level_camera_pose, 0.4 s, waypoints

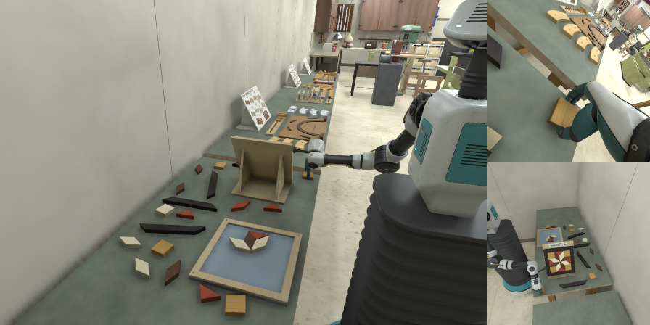R 356 723 1379, 0 100 0, 18 0 98, 53, tips 15 11 124, 23 79 125, 7 79 125, -10 40 60, -21 40 54. Base. Camera 745, 1 43 90, 100 -1 0
R589681595500600500518500598053t500500500i500500500m500500500r500500500l500500500 B500500500

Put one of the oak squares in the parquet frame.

R589671592500600499514501599038t502516498i499491499m500494499r500501498l500501498
